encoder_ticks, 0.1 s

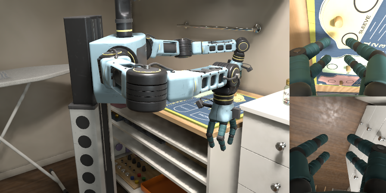R joints 94 65 -97 121 90 -86 -4, 406 -235 87, 0 0 -100, 50 86 0, 32, tips 19 -24 131, 19 24 131, -19 24 131, -19 -24 131. L joints 73 52 -64 55 67 -106 54, 516 493 81, -20 13 -97, -57 -82 1, 25, tips 19 21 131, 19 -20 131, -19 -20 131, -19 20 131. Torso joints 594. Base. Camera 319 -1070 506, -17 94 -31, 98 17 -4
3119,2789,942,3430,3068,1072,2007,32,19,-24,131,19,24,131,-19,24,131,-19,-24,131,2882,2644,1321,2677,2808,846,2663,25,19,21,131,19,-20,131,-19,-20,131,-19,20,131,594,0,0,2048

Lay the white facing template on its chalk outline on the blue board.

3118,2792,942,3436,3068,1071,2010,32,19,-24,131,19,24,131,-19,24,131,-19,-24,131,2847,2746,1337,2769,2848,863,2505,25,19,20,131,19,-20,131,-19,-20,131,-19,20,131,594,0,0,2048
